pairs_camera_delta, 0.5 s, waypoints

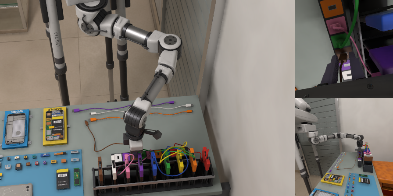R -50 212 1804, -4 64 77, 13 77 -63, 23. Base. Camera 1624, 3 -64 -77

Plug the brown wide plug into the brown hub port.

position x=+0 y=+0 z=+0 rotation rx=+0.1 ry=+0.1 rz=+0.1 grip=-23 | base forward=+0 left=+0 turn_left=+0.0
